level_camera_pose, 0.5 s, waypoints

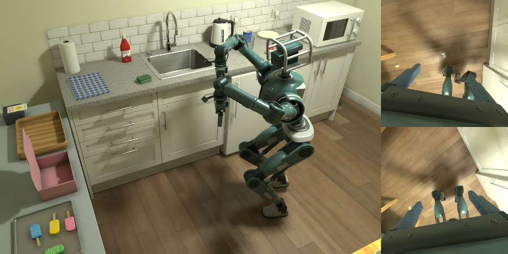R 171 937 1739, 0 100 0, -3 0 100, 110. L 148 981 1433, 0 100 2, -4 -2 100, 110. Base. Camera 2000, 0 59 81, 100 0 0
R543734685500600500497500600110 L537745608500600502496498600110 B500500500

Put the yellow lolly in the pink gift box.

L537745608500600503497497600110 B533504509
